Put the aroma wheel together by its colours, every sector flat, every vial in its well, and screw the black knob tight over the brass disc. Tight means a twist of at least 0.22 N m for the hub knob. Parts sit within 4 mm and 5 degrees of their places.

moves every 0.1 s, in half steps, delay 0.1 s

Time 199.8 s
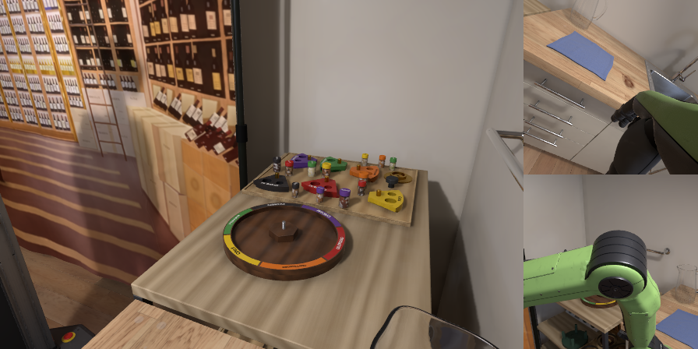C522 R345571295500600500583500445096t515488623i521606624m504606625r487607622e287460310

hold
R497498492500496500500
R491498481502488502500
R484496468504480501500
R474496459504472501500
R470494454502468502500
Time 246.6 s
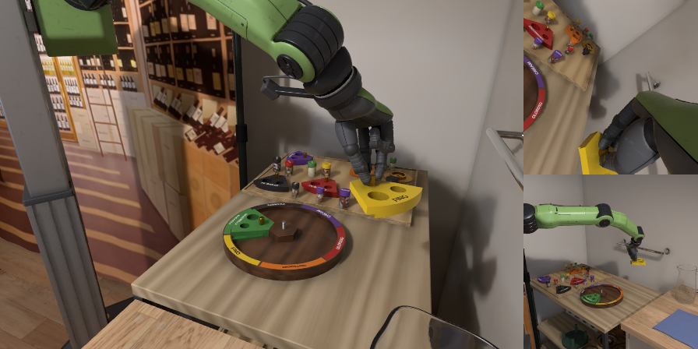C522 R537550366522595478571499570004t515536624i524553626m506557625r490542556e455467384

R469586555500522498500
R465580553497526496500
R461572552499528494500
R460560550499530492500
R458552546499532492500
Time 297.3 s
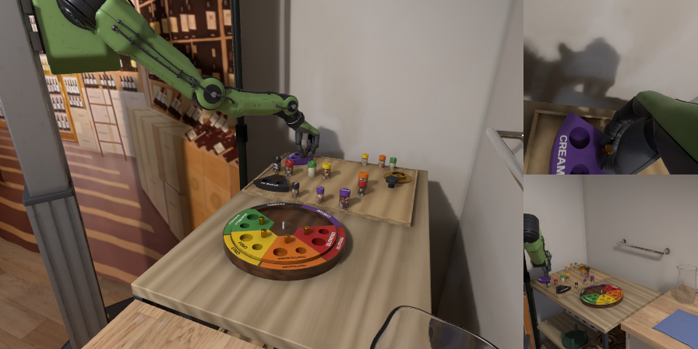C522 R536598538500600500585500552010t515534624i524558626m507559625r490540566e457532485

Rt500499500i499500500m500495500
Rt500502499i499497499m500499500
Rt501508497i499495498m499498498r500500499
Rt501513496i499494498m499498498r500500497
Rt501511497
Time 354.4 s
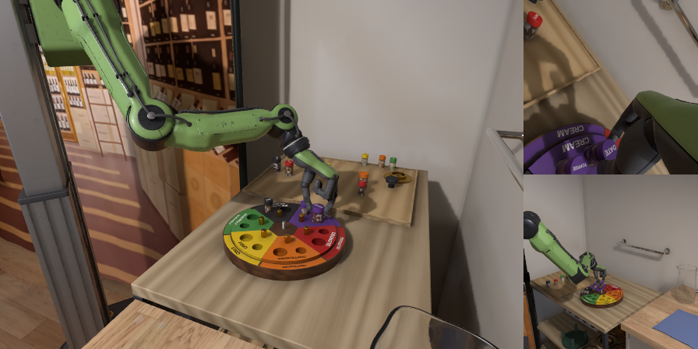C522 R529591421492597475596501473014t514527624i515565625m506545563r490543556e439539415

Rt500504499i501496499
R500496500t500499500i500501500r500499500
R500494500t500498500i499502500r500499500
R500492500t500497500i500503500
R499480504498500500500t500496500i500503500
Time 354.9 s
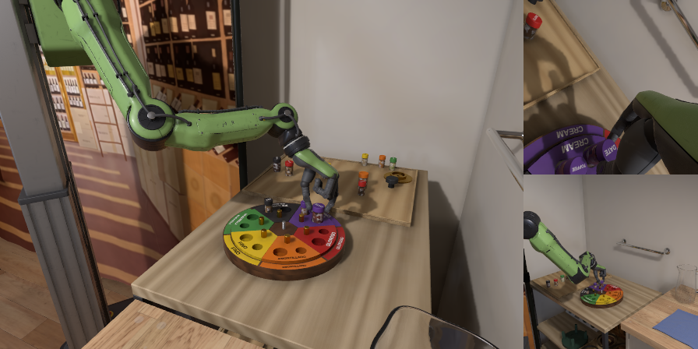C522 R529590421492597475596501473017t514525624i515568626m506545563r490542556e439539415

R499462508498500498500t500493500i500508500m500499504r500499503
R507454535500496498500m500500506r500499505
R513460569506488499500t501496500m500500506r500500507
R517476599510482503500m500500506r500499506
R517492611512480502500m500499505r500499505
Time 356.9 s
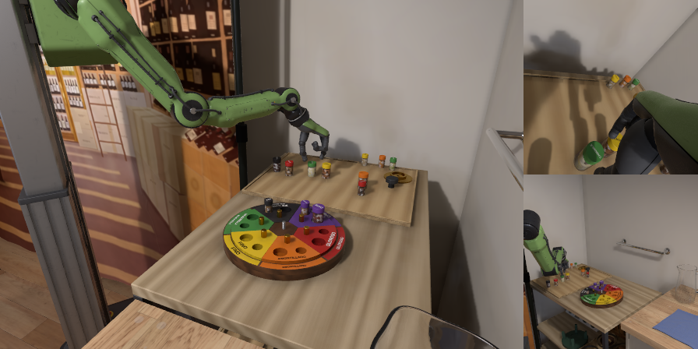C522 R538588501501600499596500529028t515517624i515576626m506543574r490540566e448540462

hold
R500500500
R499504506500500500500
R498510512502498500500
R496518513
R497524506
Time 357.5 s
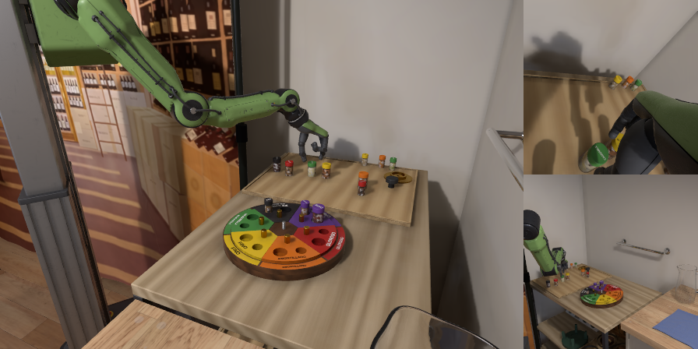C522 R538589503501600500595500530028t515517624i515576626m506543574r490540566e448540463

R498524500500500502500
R500520500
R500512500
hold
hold
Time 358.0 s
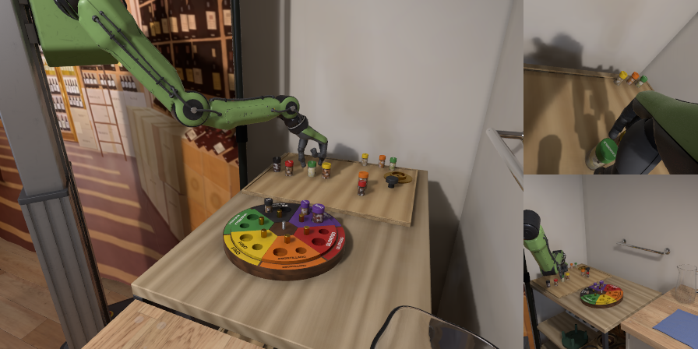C522 R537594503500600500595500530028t515517624i515576626m506543574r490540566e448539464

hold
Rt500505500i500494500
hold
Rt500505500i500494500
Rt500504500i500494500
Rt500504500i500494500
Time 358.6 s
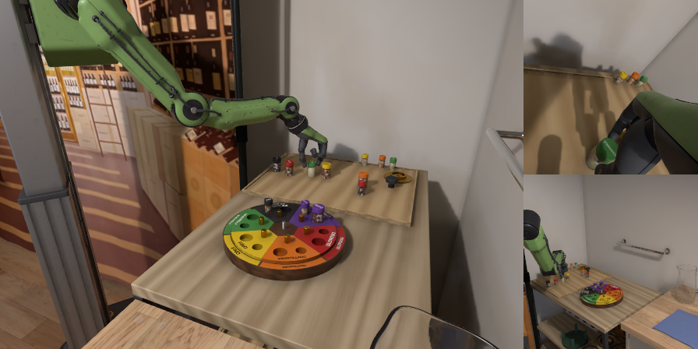C522 R537594503500600500595500530019t515522624i515570626m506543574r490540566e448539464

Rt499504500i500494500
Rt500504500i501494500
Rt500503500i500496499
Rt501507498i501492497m500500498r500500498
Rt501510497i501489496m500500497r500500497
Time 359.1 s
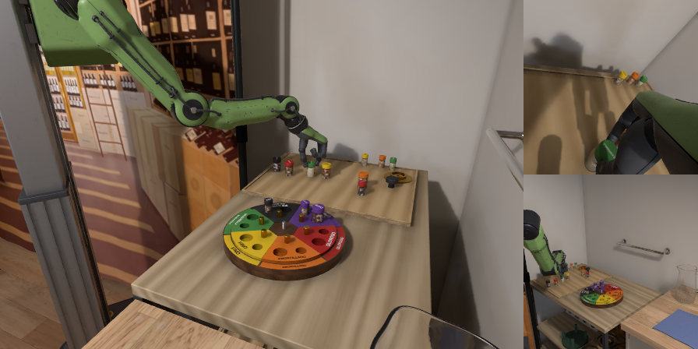C522 R537594503500600500595500530015t515525625i515565626m506543574r490540566e448539464

Rm500500497r500500497
Rt501512498m500500497r500500497
R500490502m500500497r500500497
R500466502m500500497r500500497
R499438496500502500500
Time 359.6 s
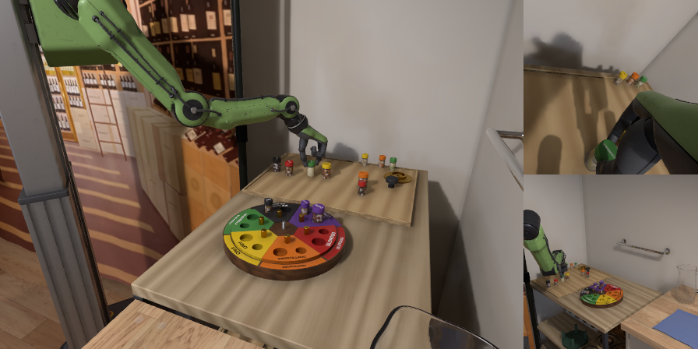C522 R537593503500600500595500530014t515525625i515564625m507544569r490540560e448539463

R494416485500506500500t501511497m500500497r500501497
R483412466500512500500
R467432438502522502500m500500497r500501498
R454458413503530504500
R446476400503536504500m500501498r500501499
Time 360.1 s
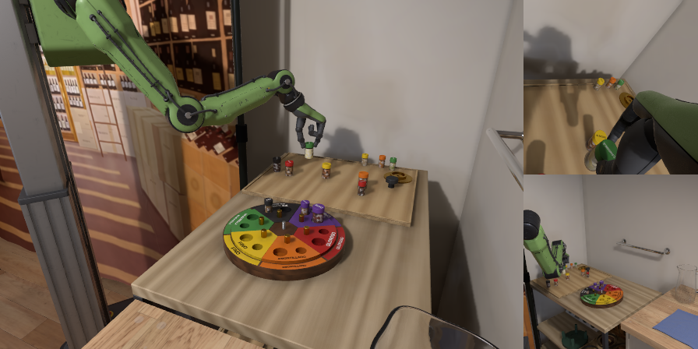C522 R533575494499600501598500519013t515526624i515564625m507544565r490542557e446542458

R444484397502536502500
R440492397500538500500
R438496399500538500500
R438500399500538500500
R438502399498538500500
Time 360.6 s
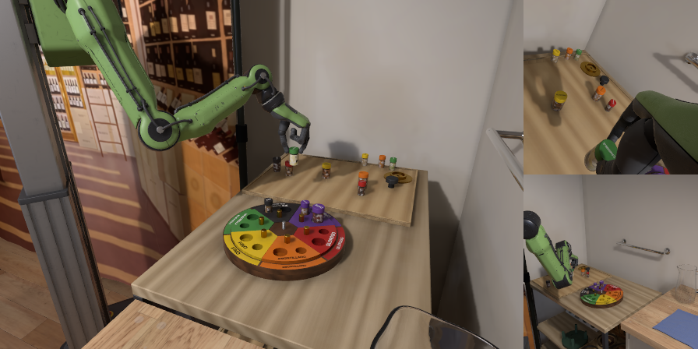C522 R518571469500600503599501487014t515526624i515564625m507545564r490543556e435548436

R436504400496536499500
R436506402496536499500
R435510404496536497500
R435516406496534497500
R435524410494530499500
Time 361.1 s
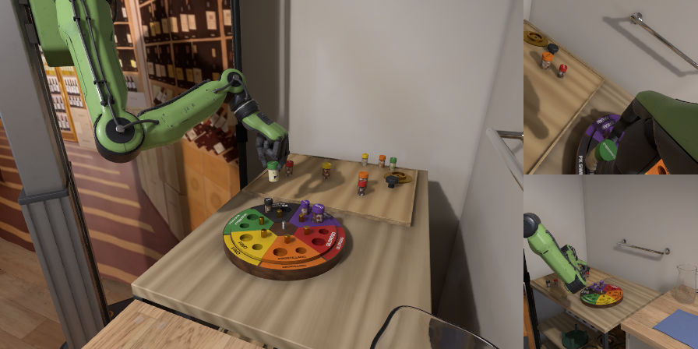C522 R501573443503600500590498456014t515526624i515564625m507545564r490543556e423543410

R442532417494526501500
R455542433496520501500
R468546454500514502500
R483546476503508504500
R495536493
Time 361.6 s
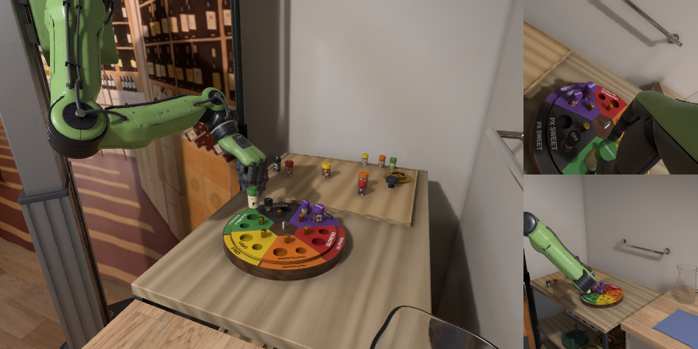C522 R489583426502600498580497440014t515526624i515564625m507545564r490543556e413534392

R500520500502500502500
hold
hold
R498500500
R498502500500502500500
R500506498500504502500
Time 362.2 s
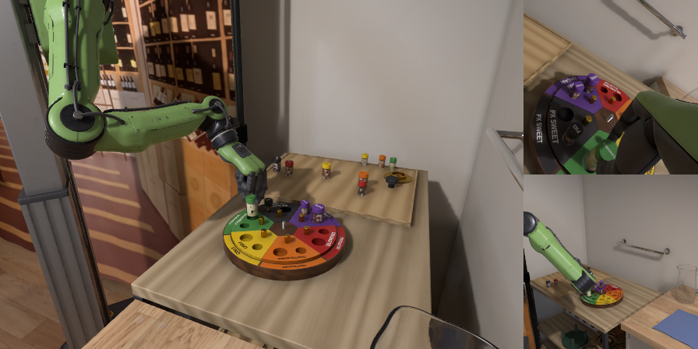C522 R489587426501600499580499440014t515526624i515564625m507545564r490543556e411534393

R500508498500506502500
R500510500
R500512500502504502500
R502512500
R502512500
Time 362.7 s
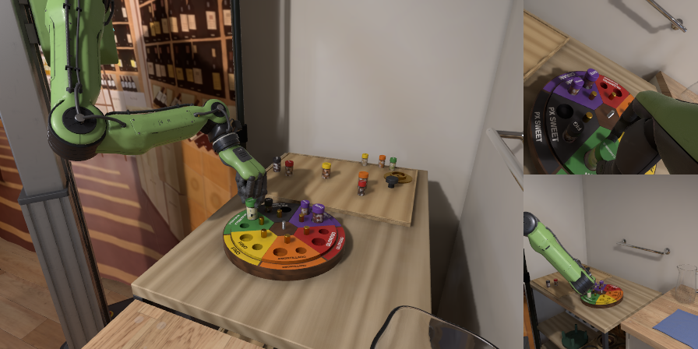C522 R489589425499600500577501437014t515526624i515564625m507545564r490543556e411536394

R500510500
R500508500500500500500
hold
R500502500500500500500
hold
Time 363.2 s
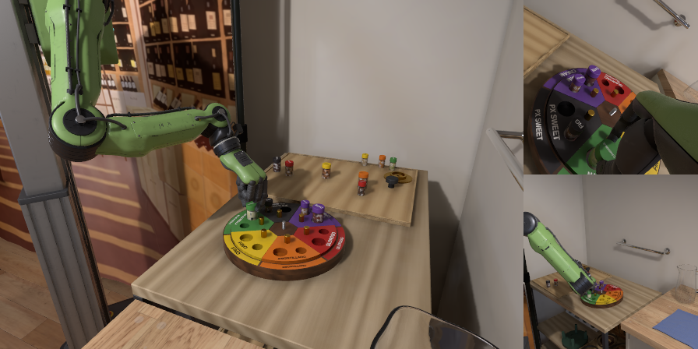C522 R489591425499600501577501437014t515526624i515564625m507545564r490543556e411536395

hold
R500498502t501507499i501493499m500500499
R500496502t500502500i500498500m500500499
R500494500t500499500i500501500m500500501
R500490500t500498500i500502500m500500501
R501474504498500498500t500497500i500503500
R502458512497498496500t500496500i500505500
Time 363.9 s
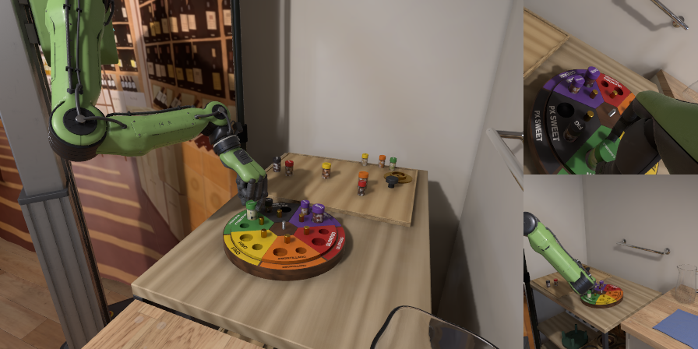C522 R489590425499600500577501437017t515524624i515567626m507545564r490543556e411536395

R512454541501492496500t500494500i500509500m500498503r500498505
R519460570508484497500m500500506r500499505
R527474593514476498500m499500506r500499505
R528490603516472498500m499500506r500499505
R528500605516472498500m500499505r500499504
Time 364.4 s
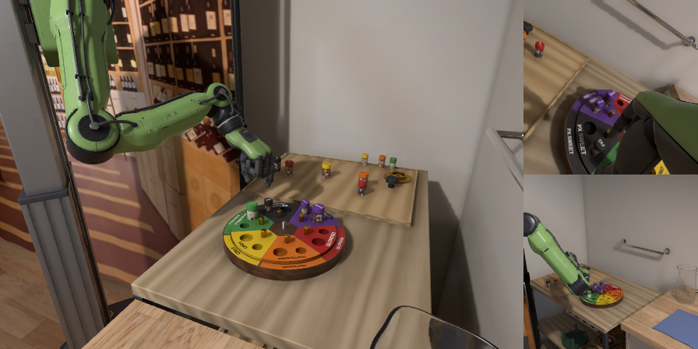C522 R494580440502600506585502447027t515518624i515576626m506544570r490541562e414540401

R526506605516472498500m500500502r500500503
R526508605516472498500m500500501
R526512605514470498500m500500501
R526512607512470496500
R525514608510470497500
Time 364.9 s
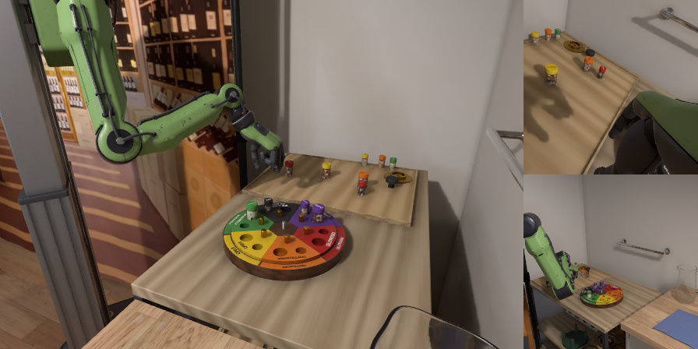C522 R501582468500598519596506471028t515517624i515576626m506543574r490540566e416550423

R522514606508470497500
R522514606507468495500
R522514606505468493500
R520514602503470494500
R516512591503474496500
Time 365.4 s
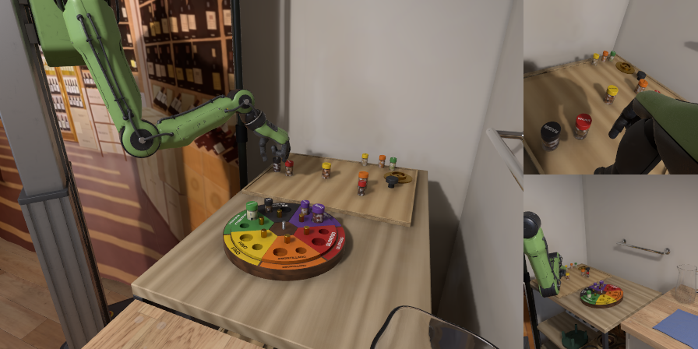C522 R507586495497597524600503499028t515517624i515576626m506543574r490541566e419554446

R512510577501478496500
R508508557501482496500
R505504540499488496500
R503502520500494498500
R501500508
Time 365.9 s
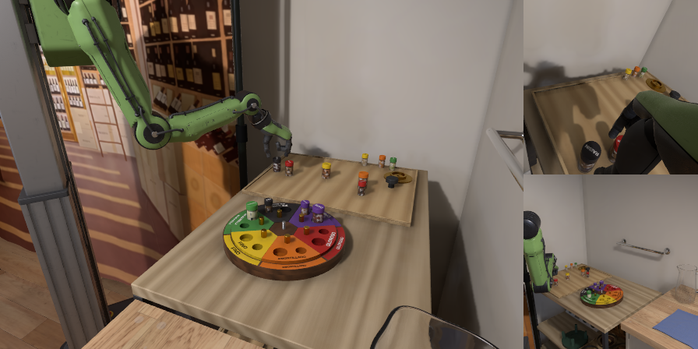C522 R509588510496597524599500515028t515517624i515576626m506543574r490541566e422552459

hold
hold
R498502512502498500500
R495508523502496500500
R495518521502498502500
R497526510502500502500
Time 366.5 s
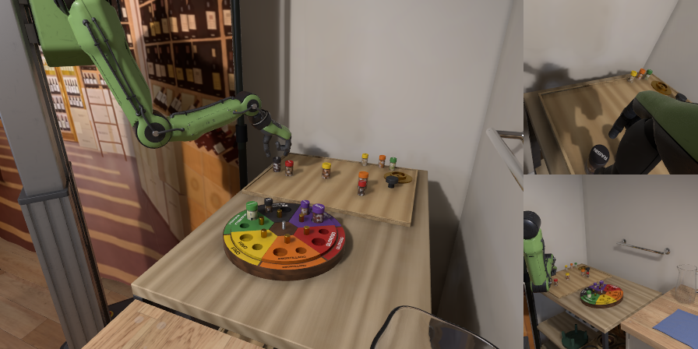C522 R509589514496597525598500517028t515517624i515576626m506543574r490541566e422552461

R499526504
R498522502
R500512500
hold
R500500500
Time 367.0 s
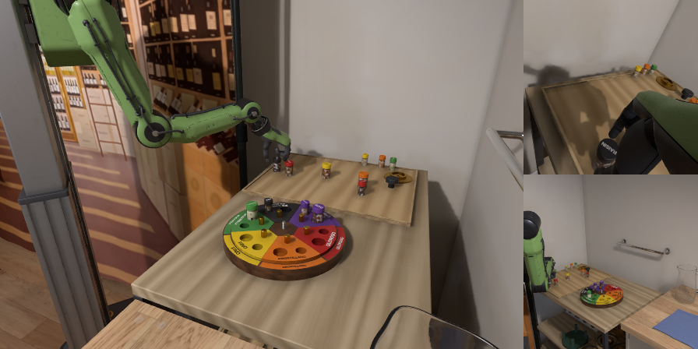C522 R508594515495597526599500517028t515517624i515576626m506543574r490541566e422552462

hold
Rt500504500i500494500
R500500500t500505500
Rt500505500i500493500
Rt500505500i500493500
Rt500504500i500493500
